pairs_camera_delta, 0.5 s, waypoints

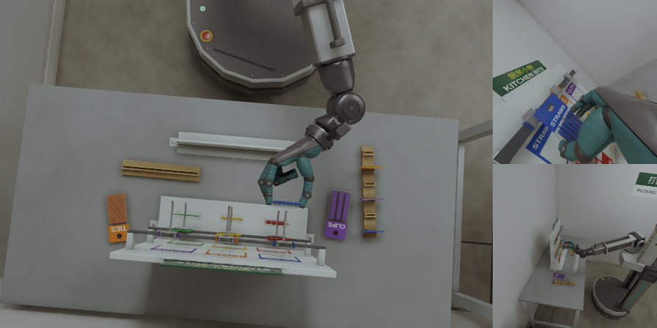R 79 74 998, -8 100 -1, -100 -8 1, 51, tips 16 13 122, 24 79 123, 7 79 123, -8 29 64, -17 31 56. Base. Camera 2066, 0 -10 -99

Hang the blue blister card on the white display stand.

position x=-3 y=+24 z=+3 rotation rx=+0.0 ry=-0.9 rz=+0.1 grip=-14 thumb thumb_x=+1 thumb_y=+13 thumb_z=-2 index index_x=-1 index_y=-8 index_z=-1 middle middle_x=+0 middle_y=-6 middle_z=-2 ring ring_x=+0 ring_y=+0 ring_z=-2 little little_x=+0 little_y=+0 little_z=+1 | base forward=+0 left=+0 turn_left=+0.0
